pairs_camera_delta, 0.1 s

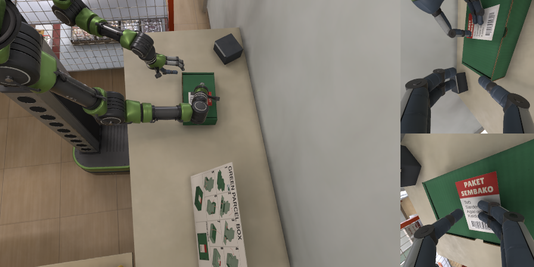R 3 -191 1326, 0 -16 99, -14 98 15, 25, tips 0 -16 145, 12 27 150, -12 27 150. L -103 -301 1279, 78 14 61, -62 29 73, 37, tips 0 28 146, 12 -26 146, -12 -26 146. Base. Camera 2103, 8 -31 -95

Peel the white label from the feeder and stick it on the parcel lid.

R: position x=-14 y=-1 z=-4 rotation rx=+0.4 ry=-0.7 rz=+0.3 grip=-5 thumb thumb_x=+0 thumb_y=+0 thumb_z=+0 index index_x=+0 index_y=-6 index_z=-2 middle middle_x=+0 middle_y=-6 middle_z=-2 | L: position x=+2 y=+0 z=+2 rotation rx=+0.3 ry=-0.1 rz=-0.2 grip=+1 thumb thumb_x=+0 thumb_y=+0 thumb_z=+0 index index_x=+0 index_y=+0 index_z=+0 middle middle_x=+0 middle_y=+0 middle_z=+0
